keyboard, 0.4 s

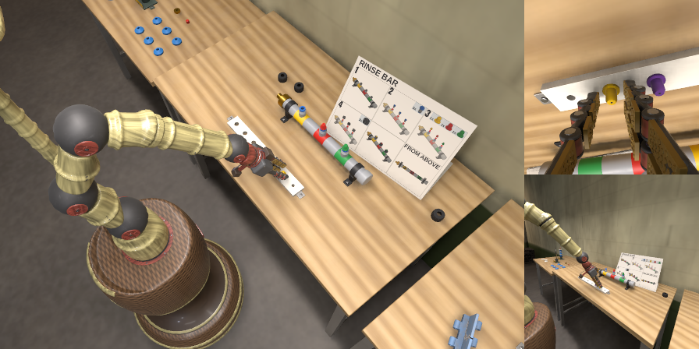R -22 1168 660, 46 87 20, -39 -1 92, 29. Base. Camera 1208, -6 87 49, 100 7 0

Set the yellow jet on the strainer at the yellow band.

> f1 x21
